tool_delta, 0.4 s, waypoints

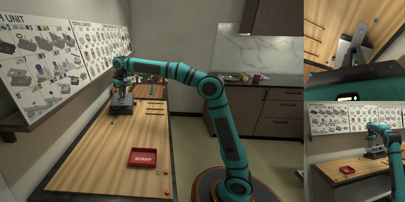R -192 413 978, -1 100 0, -80 -1 -61, 14. Camera 579, 1 42 91, 100 -2 0

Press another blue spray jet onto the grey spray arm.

R500500504501500500511
